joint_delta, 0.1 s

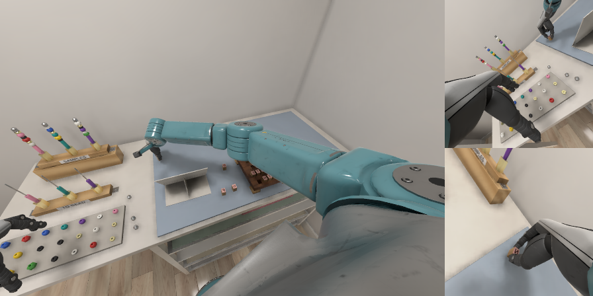R joints 73 10 -76 55 39 -57 48, 661 -73 49, 0 0 -100, 100 7 0, 4, tips 15 33 124, 17 61 126, 7 44 70. L joints -36 122 25 135 49 -42 80, 428 256 160, 0 0 -100, -98 20 0, 96, tips 15 12 123, 21 -106 124, 4 -106 125. Torso joints 333. Base. Head -35 45. Camera 126 -46 551, 58 -41 -71, -57 -82 0

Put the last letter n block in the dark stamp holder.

R500555481589496474547496t502515495i502484494m500500498 L501500500501501499500500 E501500
